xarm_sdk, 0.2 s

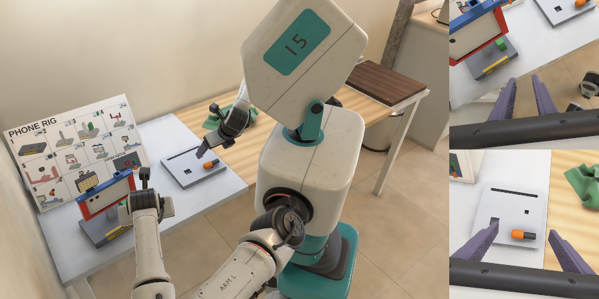R 418 -188 120, 48 -27 -83, -50 -87 0, 102. L 418 211 168, 36 -41 -84, -76 -65 0, 33. Base. Camera -34 702 954, 31 -70 -64, -91 -41 0
right.set_servo_cartesian([417.5, -188.3, 119.6, -179.8, -33.5, -30.2])
right.set_gripper_position(676)
left.set_servo_cartesian([417.6, 211.1, 168.2, 179.9, -33.0, -49.2])
left.set_gripper_position(217)
base.move(0.0, 0.0, 0.0)

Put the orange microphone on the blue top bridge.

right.set_servo_cartesian([417.9, -187.3, 119.6, -179.9, -33.5, -30.2])
left.set_servo_cartesian([417.5, 211.3, 168.3, 180.0, -33.1, -49.3])
base.move(0.0, 0.0, 0.1)
